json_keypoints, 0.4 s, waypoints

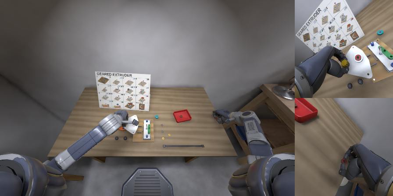R 500 -535 7, 0 0 -100, 98 22 0, 8, tips 18 30 106, 18 63 108, 6 44 65, -10 43 57, -22 42 52. L 414 140 126, 0 0 -100, -100 -1 0, 18, tips 15 -29 124, 23 -63 125, 6 -61 125, -10 -43 56, -22 -41 51. Base. Head 0 50. Camera 110 -1 733, 64 0 -77, 0 -100 0
{"right": {"points": [500.1, -535.4, 127.2, 486.6, -538.2, 7.2, 514.0, -532.1, 7.2], "thumb": [17.5, 30.5, 106.2], "index": [17.9, 62.9, 107.7], "middle": [6.5, 44.3, 64.5], "ring": [-10.4, 42.6, 57.0], "little": [-21.9, 41.5, 52.3]}, "left": {"points": [413.9, 139.4, 246.4, 394.7, 139.5, 126.4, 433.0, 139.8, 126.4], "thumb": [15.0, -29.1, 124.2], "index": [23.1, -63.4, 124.8], "middle": [6.0, -61.5, 125.4], "ring": [-9.8, -42.7, 55.7], "little": [-21.7, -41.5, 51.3]}, "base": [0.0, 0.0, 0.000], "head": [0.000, 0.873]}

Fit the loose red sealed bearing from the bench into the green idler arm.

{"right": {"points": [499.9, -534.1, 140.7, 490.4, -535.9, 20.7, 509.9, -531.6, 20.7], "thumb": [17.4, 32.6, 104.8], "index": [18.3, 58.5, 105.9], "middle": [6.5, 44.5, 65.2], "ring": [-10.6, 42.9, 56.8], "little": [-21.3, 40.7, 52.1]}, "left": {"points": [413.8, 139.4, 247.7, 402.3, 139.4, 127.7, 425.4, 139.6, 127.7], "thumb": [18.3, -55.4, 114.9], "index": [21.0, -48.3, 119.1], "middle": [5.9, -49.9, 120.2], "ring": [-9.9, -42.1, 56.0], "little": [-21.2, -41.0, 51.8]}, "base": [0.2, 0.0, 0.000]}
